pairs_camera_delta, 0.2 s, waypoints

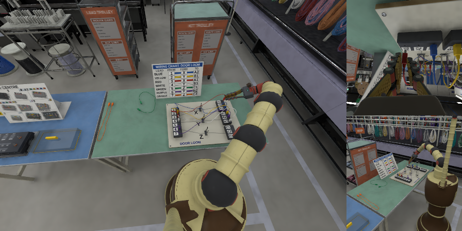R 453 -149 1042, -84 21 50, -6 88 -47, 12. Base. Head -13 57. Camera 896, 0 -54 -84

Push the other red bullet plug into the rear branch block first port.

position x=-2 y=+6 z=+9 rotation rx=+0.0 ry=+0.0 rz=+0.1 grip=-12
